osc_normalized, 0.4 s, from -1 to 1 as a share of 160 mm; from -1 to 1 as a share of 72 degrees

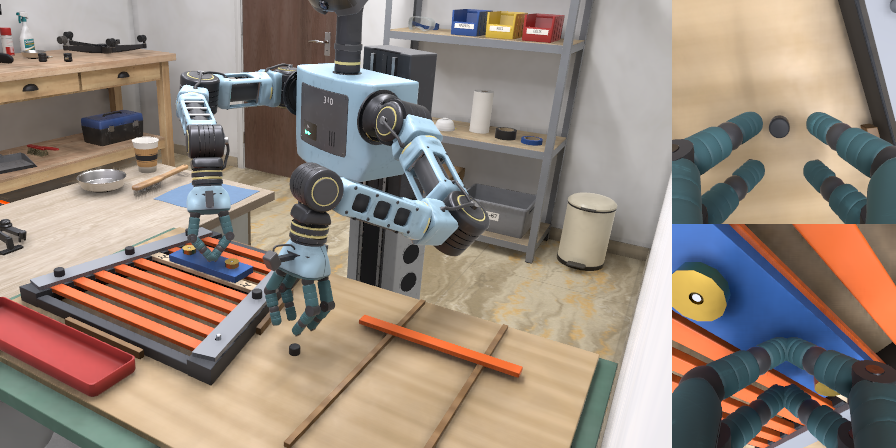R 477 168 75, 13 35 -93, -94 34 0, 0, tips 19 -2 129, 19 6 129, -19 4 130, -19 -4 130. L 460 454 72, 19 6 -98, 29 -96 0, 27, tips 19 22 131, 19 -21 131, -19 -21 131, -19 22 131. Base. Camera 903 1178 587, -54 -75 -38, -82 57 4

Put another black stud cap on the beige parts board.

[0.000, 0.000, 0.000, 0.000, 0.000, 0.000, 0.99, 0.000, 0.000, 0.000, 0.000, 0.000, 0.000, 0.000, 0.000, 0.000, 0.000, 0.000, 0.000, -0.027, -0.006, 0.004, -0.019, 0.076, 0.000, 0.52, 0.000, 0.000, 0.000, 0.000, 0.000, 0.000, 0.000, 0.000, 0.000, 0.000, 0.000, 0.000, 0.000, 0.000, 0.000]
